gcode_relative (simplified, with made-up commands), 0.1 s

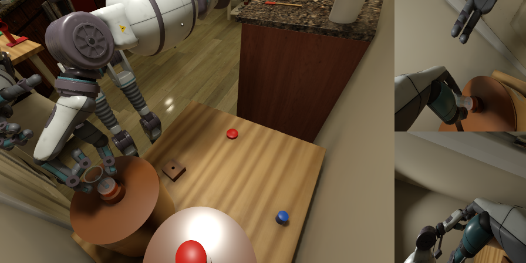R 411 -247 374, 56 80 21, 83 -54 -14, 119, tips 21 -14 152, 30 130 154, 6 130 155. L 616 -221 280, 40 -1 -92, -2 100 -2, 18, tips 21 -30 153, 23 -83 155, 9 -56 79. Base. Camera 916 -162 628, -52 36 -77, 67 74 -11

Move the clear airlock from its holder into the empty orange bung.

T2 G91 G1 X-0.2 Y-0.1 Z1.2 A0.0 B0.0 C0.0 S4.2
T2 M100 (thumb) -0.5 7.5 1.5
T2 M100 (index) -1.0 -7.3 1.9
